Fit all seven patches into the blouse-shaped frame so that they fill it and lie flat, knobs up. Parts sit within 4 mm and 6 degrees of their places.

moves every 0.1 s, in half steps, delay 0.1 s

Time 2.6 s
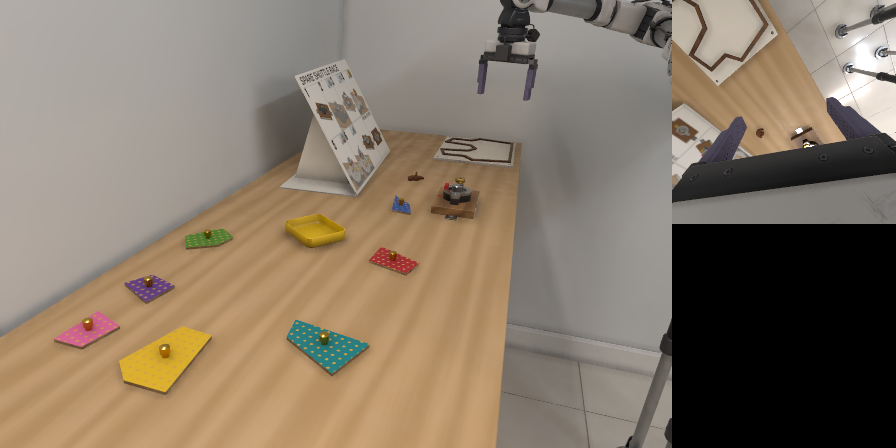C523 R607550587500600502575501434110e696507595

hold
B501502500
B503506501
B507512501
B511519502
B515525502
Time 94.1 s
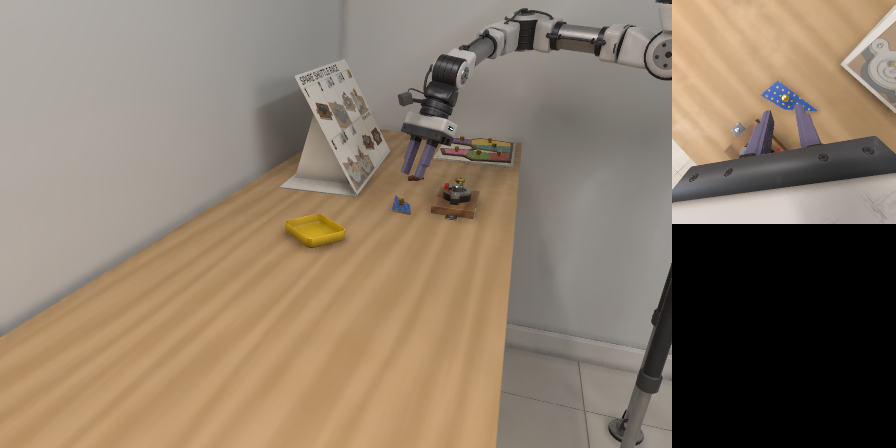C523 R543584529467591474438500579030e620514610

R475560484e476532477
R476554486e480532479
R484544488498500501500e487528484
R491532491
R494512497
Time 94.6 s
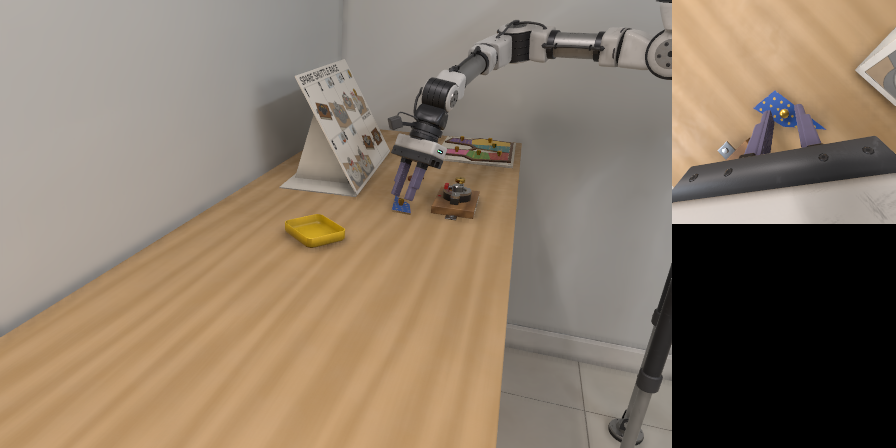C523 R538598526467591474438500578030e616521605

hold
R500500500
hold
R500500500500500500470
hold
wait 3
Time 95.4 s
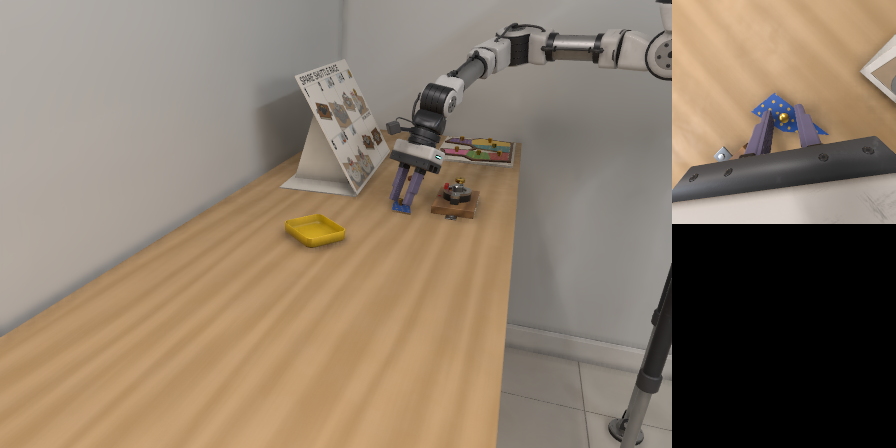C523 R538598525467590473438500579030e616522605

hold
hold
hold
R500496500
R501474502500502500500
R505446509500504500500
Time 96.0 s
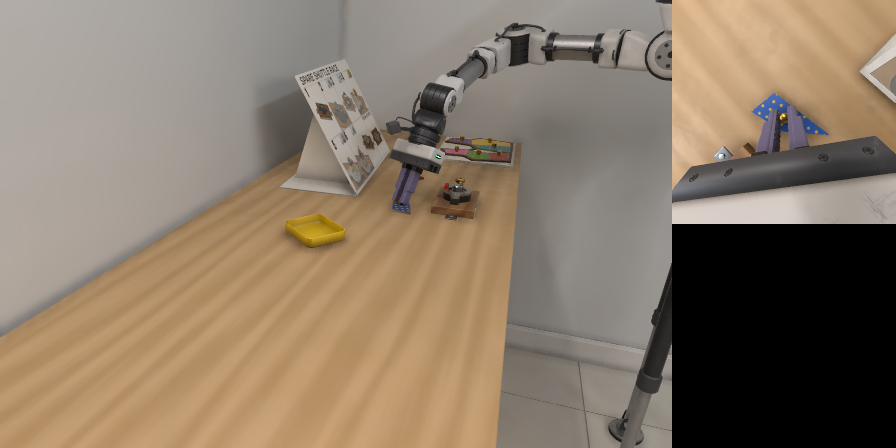C523 R538597526467590474438500579012e616521605

R518418533500514500500e527442529
R537410560502526499500
R553426581500538500500
R562454594500544500500
R565480603500548500500e582460558
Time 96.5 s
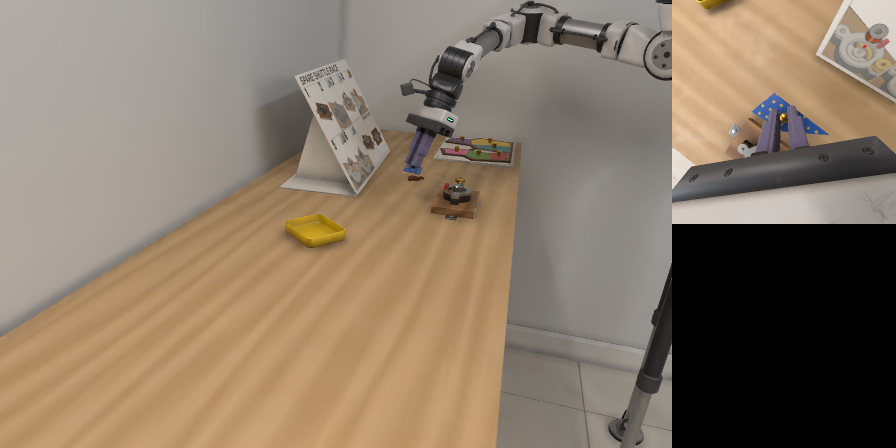C523 R546579538461590481456500590012e625509614

R568494604501550497500e584464555
R571500605501550497500e582474547
R571500605502548499500e588478545
R569500606500548500500e589482538
R569502606500550500500e592484535
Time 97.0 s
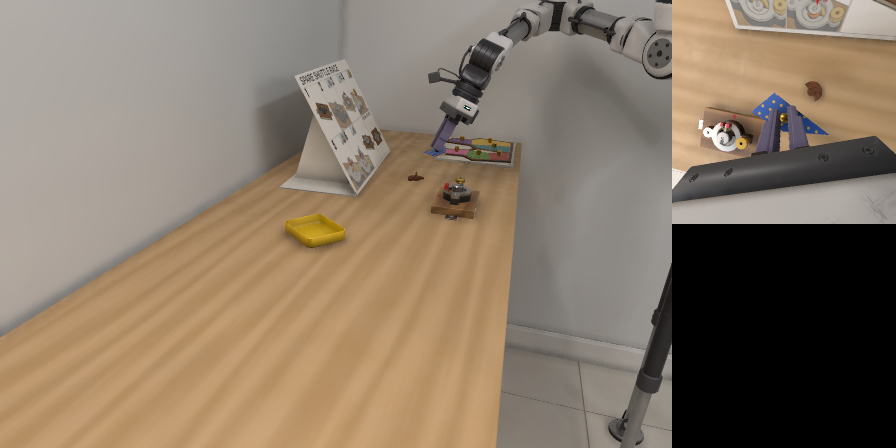C523 R566578568457590501502500600012e651500630

R569502606500550500500e589486527
R571500605501550497500
R571500605501548497500
R570500603502548499500
R571500605500550500500
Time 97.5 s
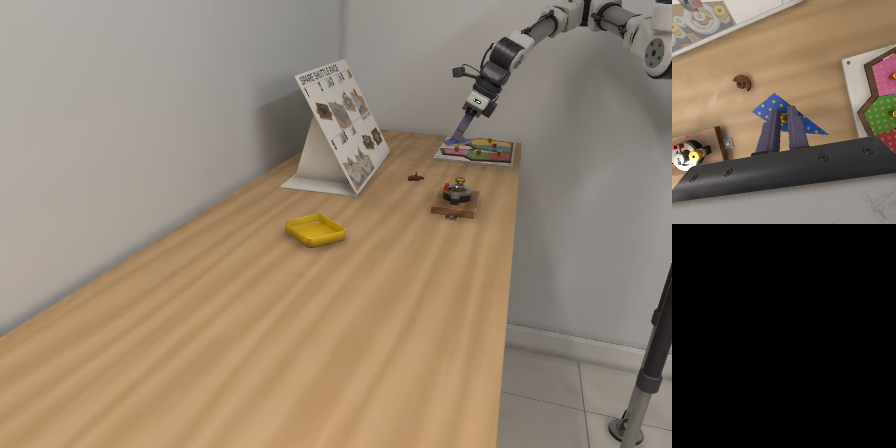C523 R584578595462590519545500589012e675497635

R571500605500550500500e584486500
R571500605500548500500
R570500603501548497500
R571500605501550497500
R570504603502550499500e565494490
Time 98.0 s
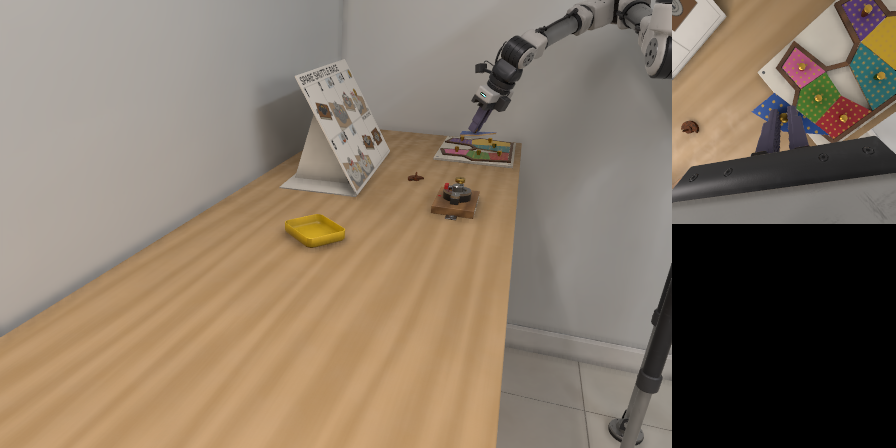C523 R601578620472591532576500565012e693495635

R569518602500548500500e559502491
R565534595500544500500
R550554571500534500500
R530566543502520499500
R511560517502510499500
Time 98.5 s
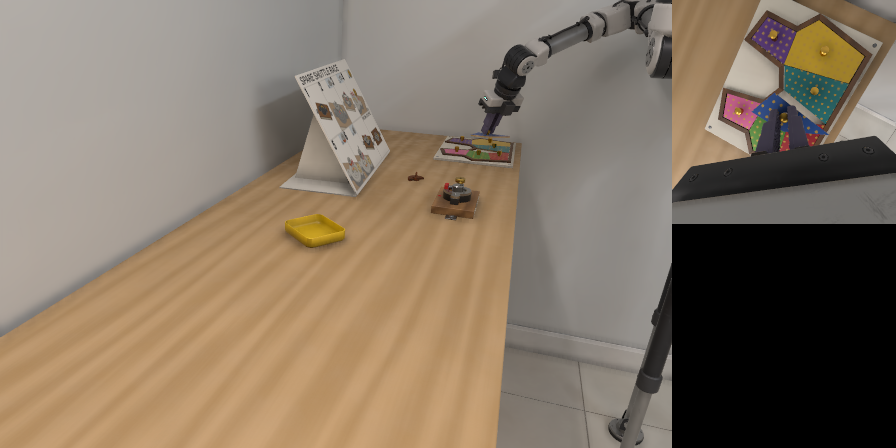C523 R617588643486591540595500532012e707501635

R502544504
R499522498500500500500
hold
R500500500
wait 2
R498504501
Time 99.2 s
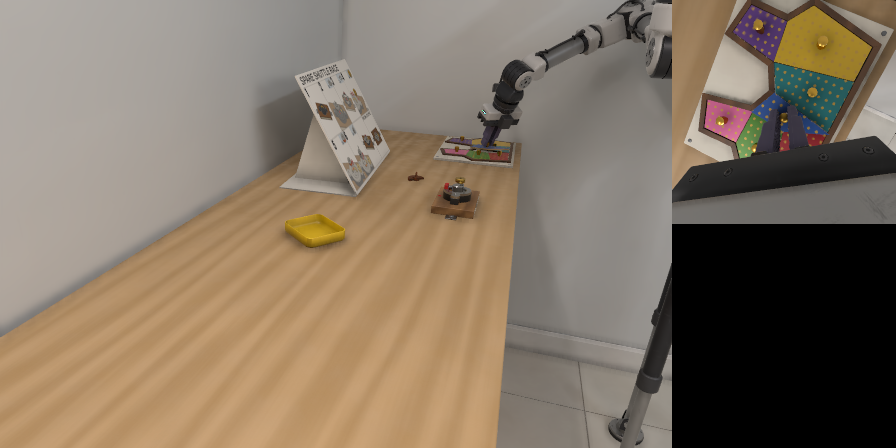C523 R618594644487591540595500531012e706505636

R498508501500498500500
R498510501
R500510500
R499512498
R499512498
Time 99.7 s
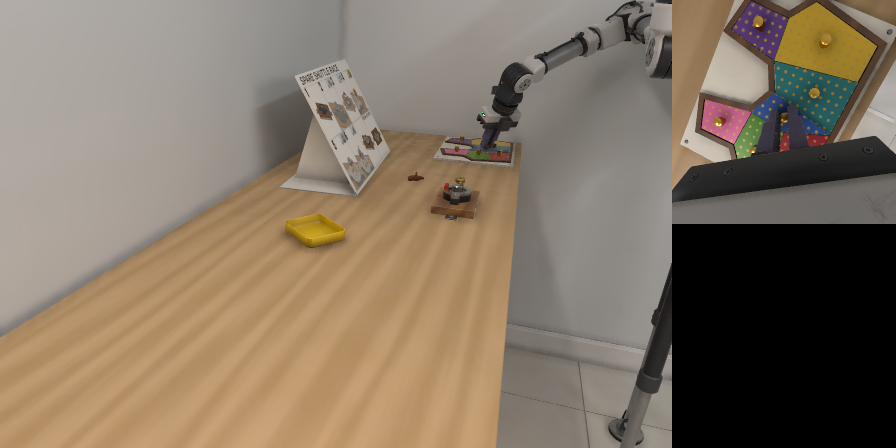C523 R617596644486591540595500532012e706507636

hold
hold
R500502500500500500518
hold
hold
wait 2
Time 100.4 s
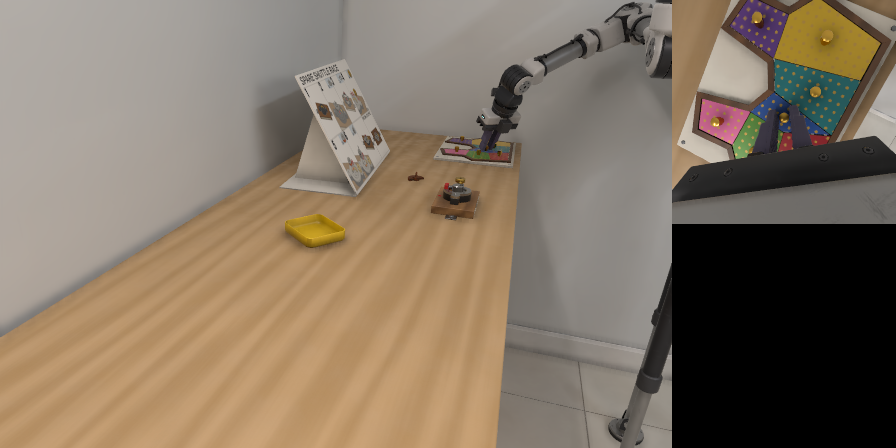C523 R617597644487591540595500532024e705507636

hold
R500496500
R500478500
R501452502
R503420501e515442485
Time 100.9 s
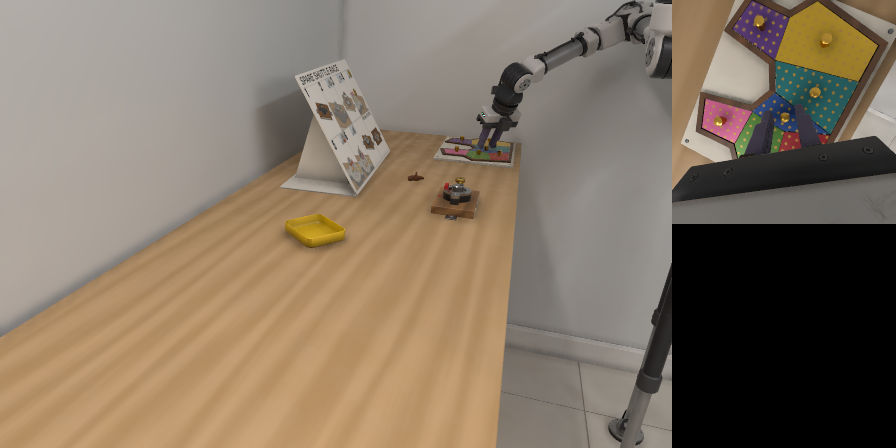C523 R617593644486591540595500532030e706504635

R502398499e518428479
R502388495e527448479
R503390489e533472482
R508408482e528478485
R511434474e522490490
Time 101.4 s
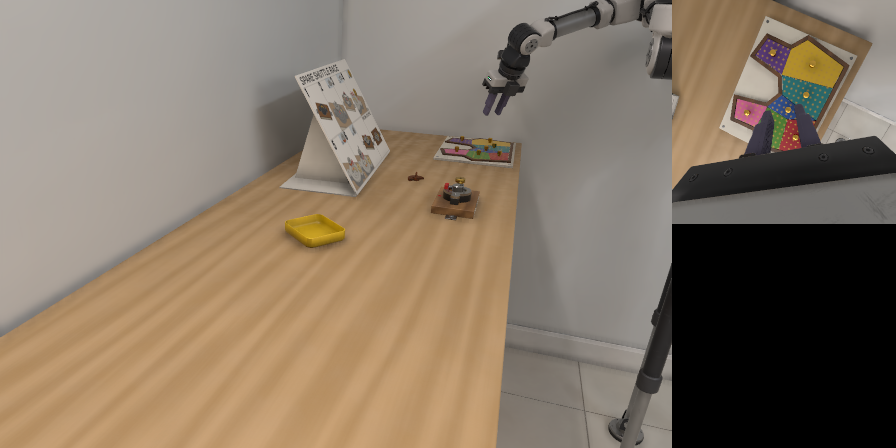C523 R618568642486590540595500532030e712494631

R511466469e516516500
R510488472e509524504
R505500484e504512503
hold
hold
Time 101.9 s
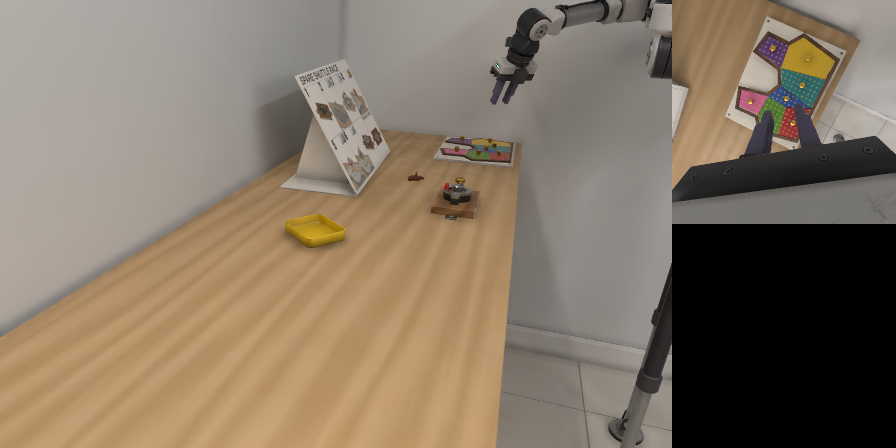C523 R620562636486591540595500532030e715495630

R500500500
hold
hold
hold
hold
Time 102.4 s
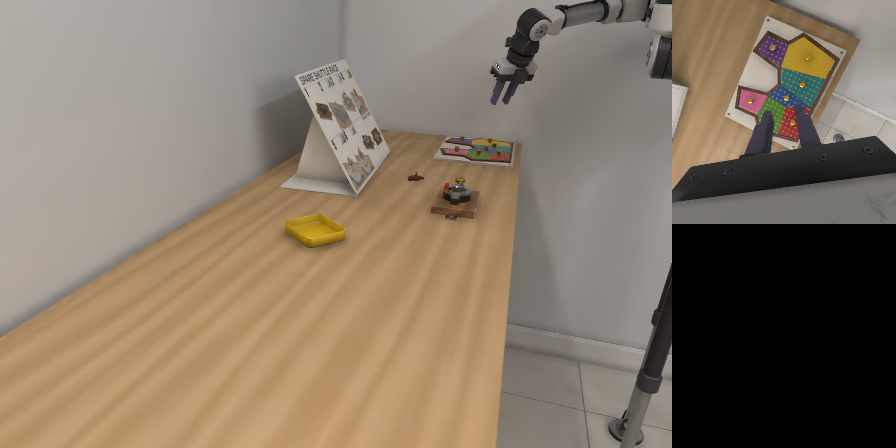C523 R620562636486591540595500532030e715495630

hold
hold
hold
hold
hold
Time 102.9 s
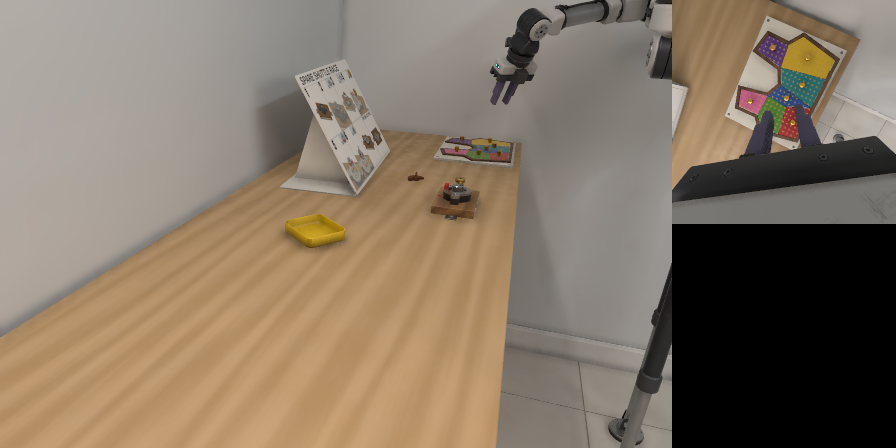C523 R620562636486591540595500532030e715495630

done
